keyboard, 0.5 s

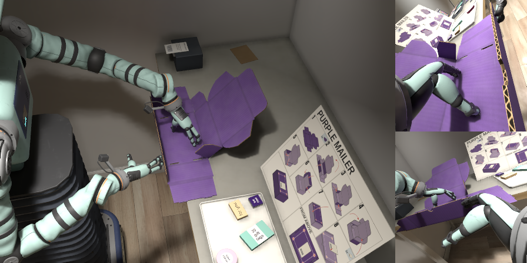R -171 1050 809, 7 37 93, 100 3 -8, 81, tips 13 -11 103, 18 90 104, 3 92 105. L -48 1094 934, 2 100 -1, -77 3 64, 81, tips 13 10 102, 17 -89 104, 3 -90 105. Base. Camera 1956, 0 75 66, 100 0 0

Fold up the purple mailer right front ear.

R> a14 f18 s47 k2 e2 j2 middle 1 -3 0 L> x9 middle 0 1 1
